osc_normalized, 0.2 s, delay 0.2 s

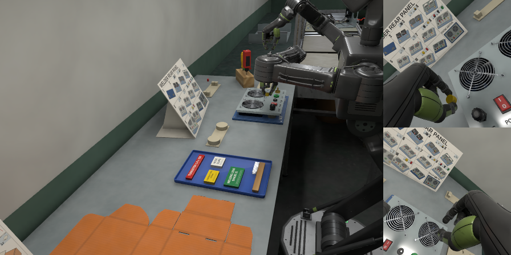R 400 -272 332, 0 -2 -100, 100 -1 0, 4, tips 16 33 124, 16 60 126, 6 43 74, -10 40 66, -21 39 59. L 385 -144 148, 6 1 -100, -100 1 -6, 5, tips 15 -32 125, 16 -59 126, 7 -45 66, -10 -42 59, -22 -41 54. Base. Camera 220 1214 690, 34 -81 -47, -93 -35 -7

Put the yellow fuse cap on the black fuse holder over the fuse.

[-0.001, -0.003, 0.000, 0.000, 0.000, 0.000, 0.91, 0.000, 0.000, 0.000, 0.000, 0.000, 0.000, 0.000, 0.000, 0.000, 0.000, 0.000, 0.000, 0.000, 0.000, 0.000, -0.001, -0.002, 0.000, 0.000, 0.000, 0.000, 1.00, 0.000, 0.000, 0.000, 0.000, 0.000, 0.000, 0.000, 0.000, 0.000, 0.000, 0.000, 0.000, 0.000, 0.000, 0.000, -0.050, -0.223, 0.000]
